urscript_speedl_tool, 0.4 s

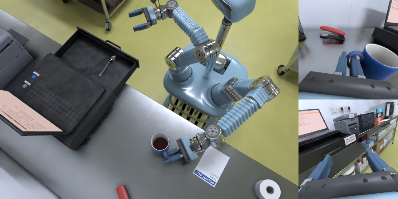R -128 956 878, -96 9 -27, -27 2 96, 94. L 31 975 147, -90 25 -37, -38 1 93, 14. Camera 1037, -4 92 40, 100 4 0

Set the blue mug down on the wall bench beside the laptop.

speedl(in_tool([0.000, 0.000, 0.000, 0.00, 0.00, 0.00]), a=5) # right
rq_move(0) # right
speedl(in_tool([0.067, 0.074, 0.092, -0.08, 0.00, 0.02]), a=5) # left
rq_move(255) # left
